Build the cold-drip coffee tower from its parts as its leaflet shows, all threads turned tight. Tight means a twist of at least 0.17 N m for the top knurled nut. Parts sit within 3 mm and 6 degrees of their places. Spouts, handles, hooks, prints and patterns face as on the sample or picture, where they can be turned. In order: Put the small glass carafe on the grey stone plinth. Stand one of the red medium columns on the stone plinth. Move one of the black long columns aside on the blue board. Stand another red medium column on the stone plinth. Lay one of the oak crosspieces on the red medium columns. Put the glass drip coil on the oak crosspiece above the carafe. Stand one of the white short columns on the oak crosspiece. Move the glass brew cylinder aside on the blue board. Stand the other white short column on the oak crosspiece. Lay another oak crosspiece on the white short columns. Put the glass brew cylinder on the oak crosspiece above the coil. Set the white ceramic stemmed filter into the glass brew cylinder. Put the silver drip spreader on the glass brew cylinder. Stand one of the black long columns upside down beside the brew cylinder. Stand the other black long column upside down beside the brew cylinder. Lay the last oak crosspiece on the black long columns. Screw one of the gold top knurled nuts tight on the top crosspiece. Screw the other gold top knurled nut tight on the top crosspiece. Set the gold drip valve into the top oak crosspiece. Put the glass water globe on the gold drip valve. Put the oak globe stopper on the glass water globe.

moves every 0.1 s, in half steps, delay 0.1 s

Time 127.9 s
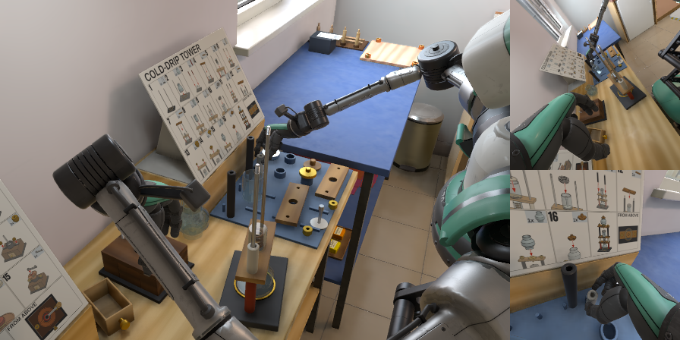C534 R515685542459588478456501590013t515527624i516567625m506543574r490540566l479539560e621602523 L473621376499600500480500402065t515494624i524414625m506413626r490460566l479461560e524610309

Rt500504500i500496500
Rt500504500i500496500
Rt499500500i500499500
Rt500505498i500495498m500500499r500500499l500500499
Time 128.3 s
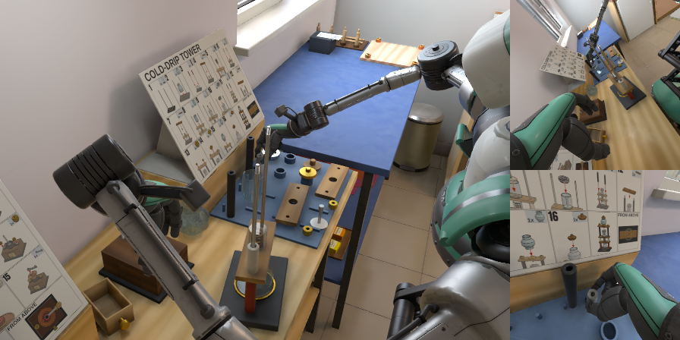C534 R515685542459588478456501590009t515530625i516564626m506543574r490540566l479539560e621602523 L473621376499600500480500402065t515494624i524414625m506413626r490460566l479461560e524610309

Rt501511497i501489497m500500497r500500497l501500497
R500496500t502514496i502487496
R500490500t501513496m500500497r500500497l501501497
R500478500t501514496i502487496m500500497r500500497l501500497
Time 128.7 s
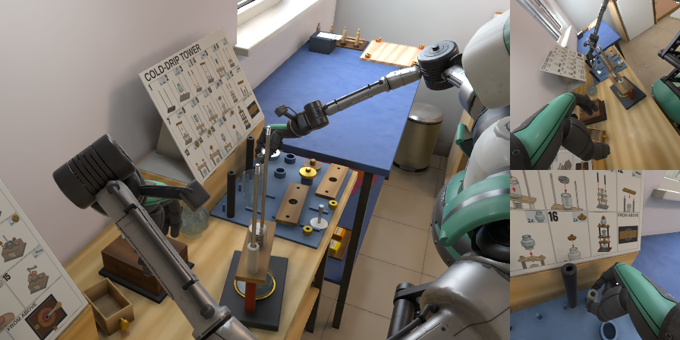C534 R515684542459589478456501590007t516532624i516563625m506544572r490540564l479539557e621602523 L473621376499600500480500402065t515494624i524414625m506413626r490460566l479461560e524610309

R502466499m500500497r500500497
R503456493m500500497r500500497l500500498
R503448486m500500497r500500497l500500498
R507438470
